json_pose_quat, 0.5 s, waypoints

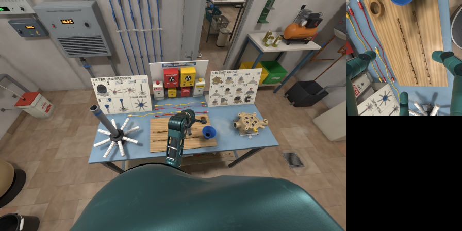R 416 -265 1070, 29 -16 -94, -33 91 -26, 112, tips 0 -65 153, 55 32 153, -56 32 153. Base. Head -26 55. Camera 95 -31 1711, 52 -25 -82, -44 -90 0
{"arm": {"position": [0.416, -0.265, 1.070], "rotation": [0.128, -0.187, 0.968, -0.109], "gripper": 0.112, "thumb": [0.000, -0.065, 0.153], "index": [0.055, 0.032, 0.153], "middle": [-0.056, 0.032, 0.153]}, "base": [0.000, 0.000, 0.000], "head": [-0.451, 0.960]}

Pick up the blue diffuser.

{"arm": {"position": [0.344, -0.434, 0.974], "rotation": [0.016, -0.040, 0.999, -0.025], "gripper": 0.113, "index": [0.056, 0.032, 0.153]}}
